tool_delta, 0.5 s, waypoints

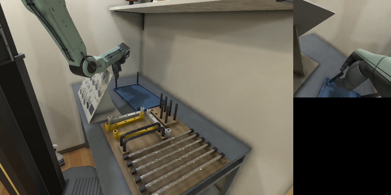R -222 397 1103, -2 100 6, -45 -6 89, 14, tips 20 33 149, 21 80 150, 8 51 84, -14 48 77. Base. Camera 524, 2 46 89, 100 -5 0

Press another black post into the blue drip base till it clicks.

R500496478500500500499t500500499i500500499m500501505r500500502 B500500500
